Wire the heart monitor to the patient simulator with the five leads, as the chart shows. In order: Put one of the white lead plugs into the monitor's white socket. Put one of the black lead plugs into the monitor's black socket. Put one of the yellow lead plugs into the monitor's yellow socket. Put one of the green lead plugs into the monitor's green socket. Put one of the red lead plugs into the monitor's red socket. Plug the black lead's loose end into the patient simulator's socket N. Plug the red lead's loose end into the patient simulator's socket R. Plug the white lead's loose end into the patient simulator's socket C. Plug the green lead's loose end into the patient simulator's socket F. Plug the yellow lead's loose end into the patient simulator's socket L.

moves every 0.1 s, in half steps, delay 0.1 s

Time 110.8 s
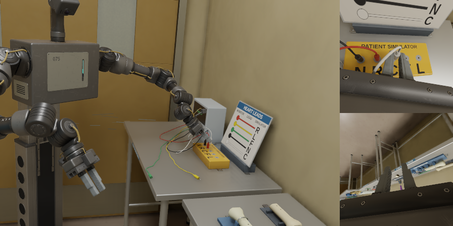C516 R454640479560576475539500592024e353602496 L567655662574567498500498400012e499586725

L502500499502500499500
hold
hold
hold
hold
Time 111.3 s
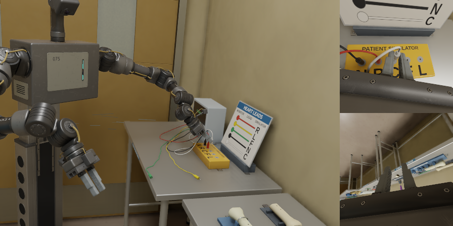C516 R454640479560576475539500592024e353602496 L568655662574567499499500400012e499587724

L500508500500502500500
L502518499
L502524499
L500524500
L498524501
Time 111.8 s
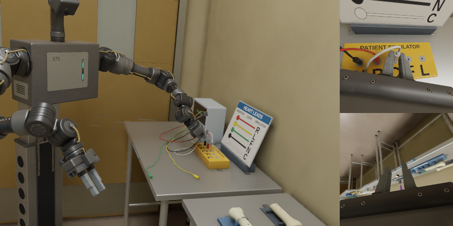C516 R454640479560576475539500592024e353602496 L568659662574567499498500400012e499588724

L500522500
L500520500
L500522500501500502500
L500526500
L500530500500502506500
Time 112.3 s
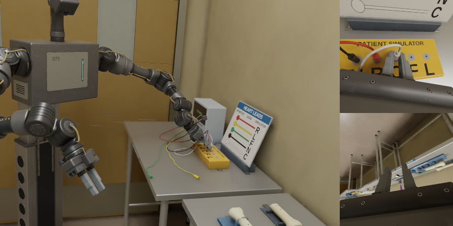C516 R454639479560576475539500592024e353602496 L568664662574567499499500400012e499590723

L500538500500502508500
L498540501500500508500
L498534501
L500524500502502508500
L500510500501502504500
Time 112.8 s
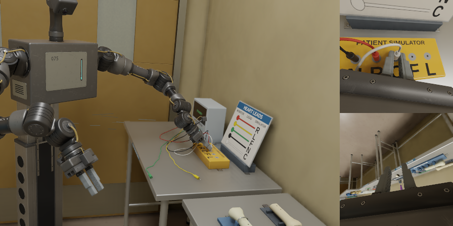C516 R453639479560576475539500592024e352602496 L568665662574567499499500400012e498591722

L500496500500502500500
L500494500
L499492498
hold
hold
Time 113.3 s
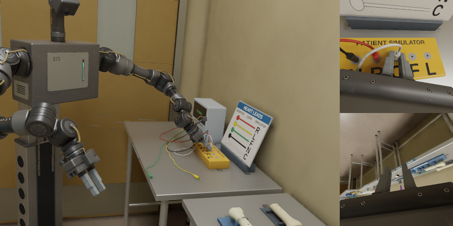C516 R454640479560576475539500592024e353603496 L568665662574567499498500400012e498591723

L498492499499500498512
hold
L496496501
hold
hold
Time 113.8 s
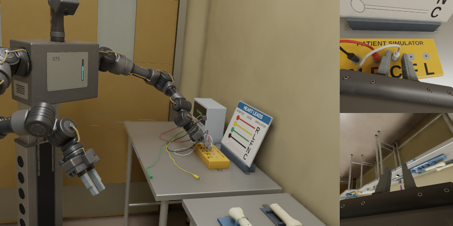C516 R454640479560576475539500592024e353602496 L568664662575567499498500400024e498591723

L496492501
L487480499496498501500
L476464496486494502500
L465456493478490502500
L455456485472486503500
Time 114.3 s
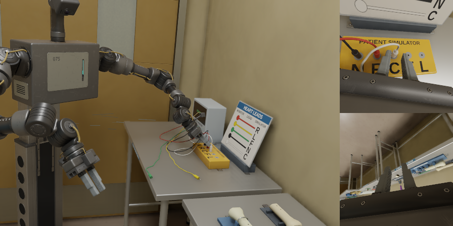C516 R454640479560576475539500592024e353602496 L564659662574567496502493400024e498589725

L451462478469484506500e499482511
L451476472467482507500
L454490467467482507500
L455502464469482508500
L458504466469482508500
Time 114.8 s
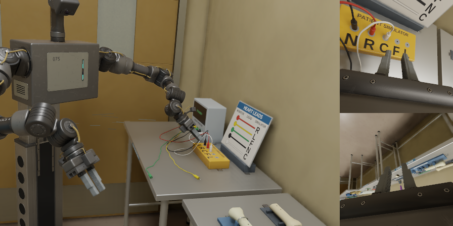C516 R454640479560576475539500592024e353603496 L550652654571569487520462410024e497587728

L458506468468482511500
L460508467468482511500
L458508466470482512500
L458506466470482512500
L460506465470482512500
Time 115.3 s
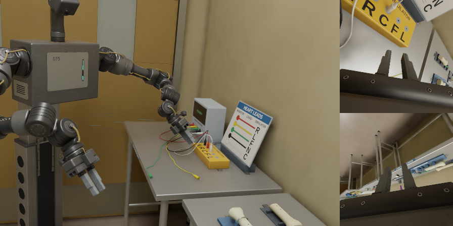C516 R454640479560576475539500592024e353603496 L540653646567571479537443427024e497590726

L458508466470482512500
L460506467473482514500
L460506467473482516500
L458508466473482516500
L457508464473480516500
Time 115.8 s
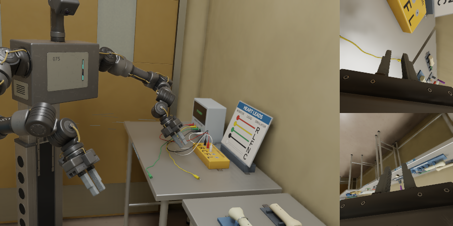C516 R454640479560576475539500592024e353602496 L529655637562572471556432452024e497595722

L460506465473480516500
L458506466474480517500e505516480
L458506468474480519500
L460506467476480519500
L458506466476480519500
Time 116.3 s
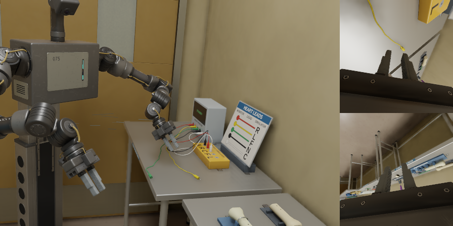C516 R454640479560576475539500592024e353602496 L517657627557574464574435482024e497601716

L460506465476480519500
L460506467477480521500
L458506468477480521500
L458506466479480520500
L458506466481480522500
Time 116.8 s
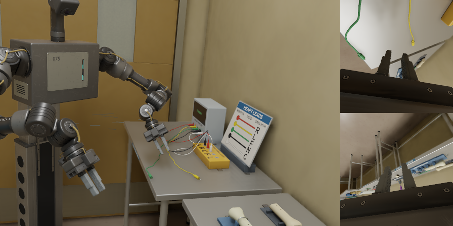C516 R454640479560576475539500592024e353602496 L506659618550575458585449510024e496607709

L460506465481480522500
L460508467481480522500
L458508468482478524500e508506461
L458506468482478524500e513496455
L460510467483478523500e505508464
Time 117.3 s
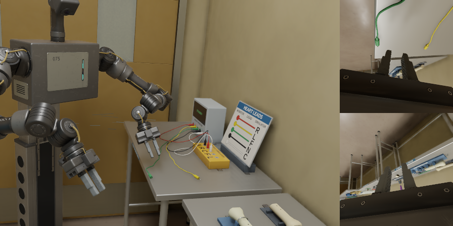C516 R454640479560576475539500592024e353602496 L493661608542577452589474537024e498611695

L463516469483478523500e490520478
L469520475483480523500e481524499
L477524483485482523500e476526513
L485520492490486517500e481524515
L495512495494492510500e487514514
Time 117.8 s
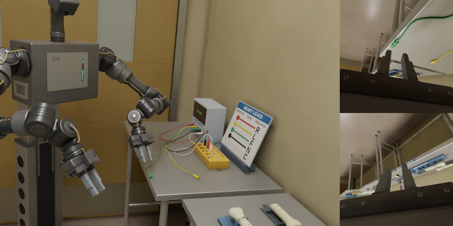C516 R454640479560576475539500592024e353603496 L486666602535579449583498555024e493618694

L497506497
hold
hold
hold
L509524487500512500500
L518546474500526500500
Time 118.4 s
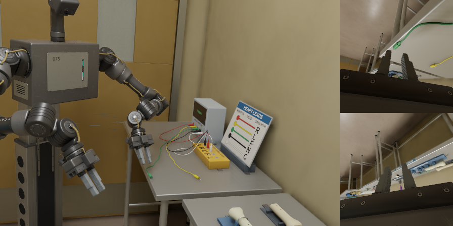C516 R454640479560576475539500592024e353603496 L486667602535579449583500556024e493619695

L524548473498532501500
L522542473498532501500
L513532480499520498500
L507518488499508498500
L503508495
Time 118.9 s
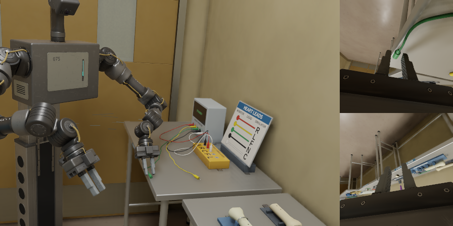C516 R454640479560576475539500592024e353603496 L490679595521579442594500535024e489621699

L502504499
hold
L502504499501500502476
hold
L500504500500500500500
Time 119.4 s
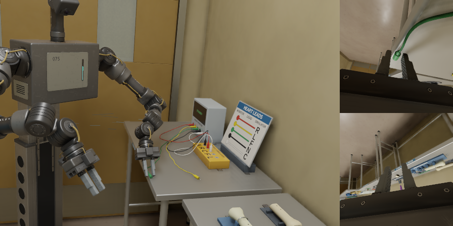C516 R454640479560576475539500592024e353603496 L491679594521579442594500534021e489621699

hold
hold
hold
L497492503
L496478507501502498500
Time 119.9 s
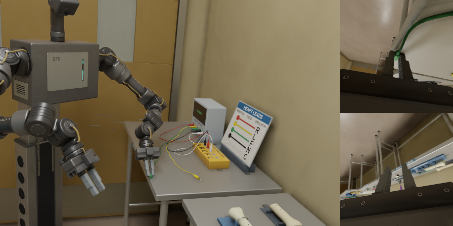C516 R454640479560576475539500592024e353603496 L491679595521579442594500534011e489621699

L500458515503506489500
L502446524505512482500
L508440531506516478500
L516440535508518475500e527452517
L523442539511518472500
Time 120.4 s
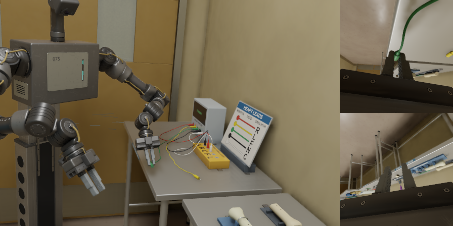C516 R454640479560576475539500592024e353603496 L492666601527577443596485525011e493615702

L527446538511518472500
L528464536514516474500
L531478531514516474500
L532490527514516474500
L533494524516516473500
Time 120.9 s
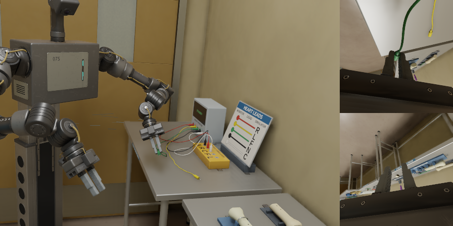C516 R454640479560576475539500592024e353602496 L500656610538575446591459506011e499604707

L534496526516516475500
L533496524516516475500
L533496524518516474500
L534494526520516476500
L534494526520516476500
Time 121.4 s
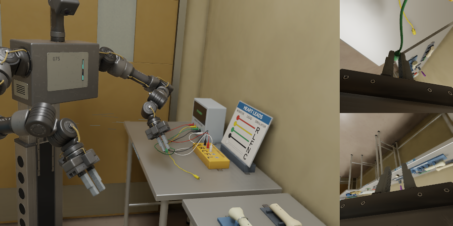C516 R454640479560576475539500592024e353602496 L509654617548573451577439484011e498601713

L533496524520514476500
L531496525523514477500
L532496527523514477500
L534496526523514479500
L534496526523514479500
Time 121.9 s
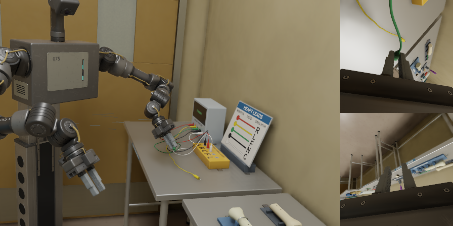C516 R454640479560576475539500592024e353602496 L518653624557571459559430460011e498598716

L533494524525516479500
L531494525526514481500
L534494526528514482500
L533496524528514482500
L533496524528512482500
